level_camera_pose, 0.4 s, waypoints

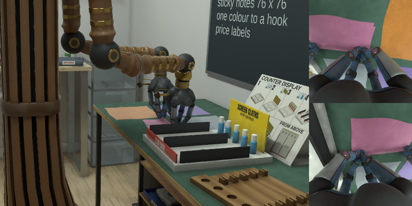R 119 511 1809, -6 98 16, 42 -12 90, 0, tips 0 -11 180, 9 -2 183, 0 9 183, -11 2 181. L 54 511 1986, 6 98 -17, -91 12 40, 1, tips 0 11 179, 11 3 184, -2 -10 184, -12 -2 180. Base. Camera 548, 1 23 97, 100 -4 0
R530628702494598516542488590000t500500500i500500500m500500500r500500500 L513628747506598483409512540001t500500500i500500500m500500500r500500500 B500500500

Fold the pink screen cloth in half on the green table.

R532630703494598516542488590000t500523484i460502475m500463474r534498476 L515630747506598483409512540000t500478486i461498474m502540474r533503477
